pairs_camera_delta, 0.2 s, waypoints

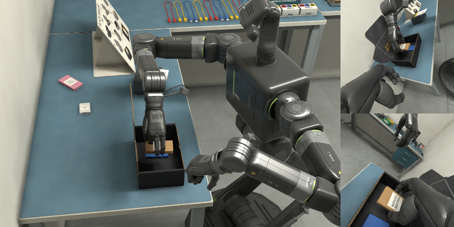R -38 111 1531, -2 76 65, 5 65 -76, 49, tips 15 14 124, 24 77 125, 6 77 125, -10 42 56, -22 41 51. L 99 207 1327, -1 77 64, 79 40 -47, 30, tips 15 -24 124, 24 -70 125, 6 -69 125, -10 -40 66, -22 -40 59. Base. Camera 1175, 1 -77 -64

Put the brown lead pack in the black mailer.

R: position x=-1 y=+44 z=+22 rotation rx=-0.3 ry=+0.0 rz=+0.2 grip=-15 thumb thumb_x=+1 thumb_y=+15 thumb_z=-2 index index_x=+0 index_y=-8 index_z=-1 middle middle_x=+0 middle_y=-7 middle_z=-1 ring ring_x=-1 ring_y=+0 ring_z=+1 little little_x=+0 little_y=+0 little_z=+0 | L: position x=+0 y=+0 z=+0 grip=+1 thumb thumb_x=+0 thumb_y=+0 thumb_z=+0 middle middle_x=+0 middle_y=+0 middle_z=+0 ring ring_x=+0 ring_y=+0 ring_z=+1 little little_x=+0 little_y=+0 little_z=+0 | base forward=+0 left=+0 turn_left=+0.0
